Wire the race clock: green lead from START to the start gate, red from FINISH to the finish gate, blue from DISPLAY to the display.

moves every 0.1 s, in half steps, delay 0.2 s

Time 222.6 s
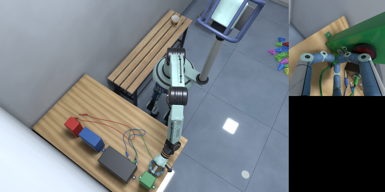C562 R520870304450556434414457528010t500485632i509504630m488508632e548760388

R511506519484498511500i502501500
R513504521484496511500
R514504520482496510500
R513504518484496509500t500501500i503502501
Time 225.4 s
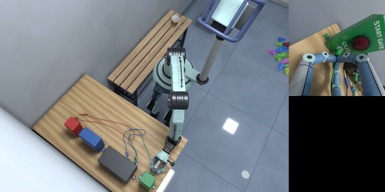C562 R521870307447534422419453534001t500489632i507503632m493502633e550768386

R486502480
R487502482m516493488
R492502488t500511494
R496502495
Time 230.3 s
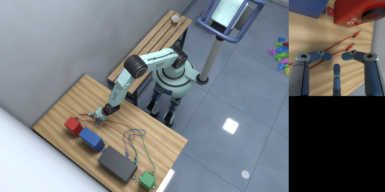C562 R412868403442581503458467585028t500478633i519511633m481511633e487745429

R479512513
hold
hold
hold
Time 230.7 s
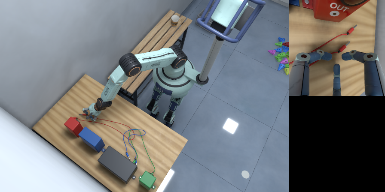C562 R404871408444583502462472588028t500478633i519511633m481511633e483749432

R500500500
hold
hold
R480508504
R458516510
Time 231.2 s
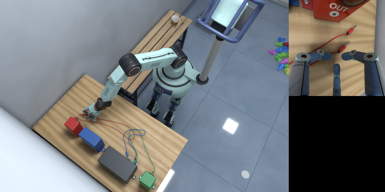C562 R405871408444583502462472588028t500478633i519511633m481511633e483749432

R449520512
R452518509
R468522506
R481524503
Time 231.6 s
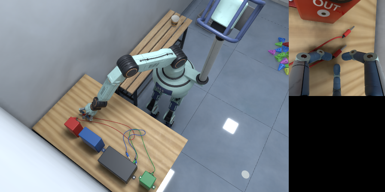C562 R395875410444583502462472588028t500478633i519511633m481511633e478756434

R492524499
R497522500t500506500i495497500m504497500
R500514500
R500510500m504497500
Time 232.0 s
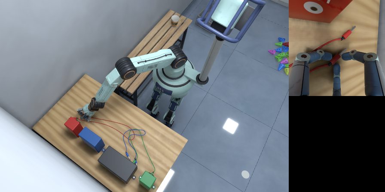C562 R393880410444583502462472588026t500479632i518511633m482511632e476761434

Rt500504500i495497500m504497500
R498512501i498499500m504497500
R498512501t500504500i499500500m504497500
Rt500500499i497499499m501498499
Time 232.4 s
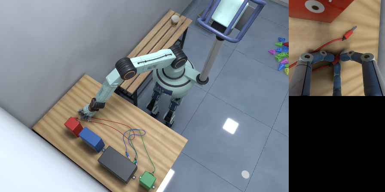C562 R393880410444583502462472588015t500485633i514508633m487508633e476761434

Rt500502498i494497497m503497497
R498512501
hold
R500510500i495497498m502497498
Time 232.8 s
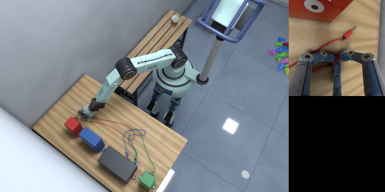C562 R393880410444583502462472588014t500485632i514508632m488508632e476761434

R500500500
R500486500500498500500i497498500
R497470500
R500458500t500504498m504495497
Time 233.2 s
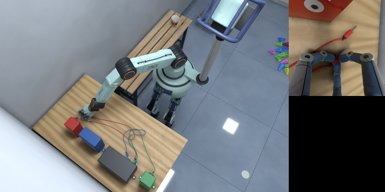C562 R393879410444583502461472588012t500485632i511506630m488508632e476760434

R500456500i498499500m505495496
R500460500t500505497m506494495
R500474500i497499499
hold
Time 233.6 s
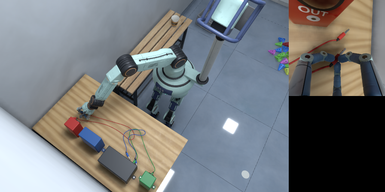C562 R392870410444583502461472588011t500485632i510506631m488508632e478753435

hold
hold
R521480519504502499500t500506497i499499500m506493495
R544458536509502498500
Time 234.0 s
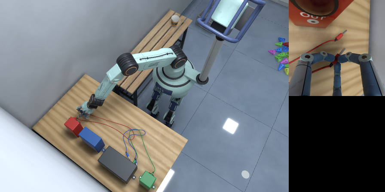C562 R393869410444583502461472588011t500485632i509506630m488508632e479752435

R571446540517498498500t500506496m506492494
R594448536524494500500t500507496i498498500m507491493
R607452524523490502500t500508495i497498499m508490492
R615458515523486502500
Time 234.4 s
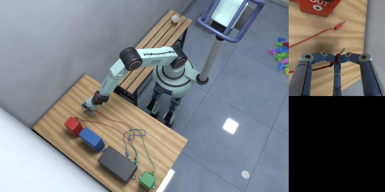C562 R407859418444582510460462583010t500485632i509505631m488508632e487738436

R619466504520482502500t500508494m509490491
R621472491517476501500
R619478482513474500500
R621482475510470499500
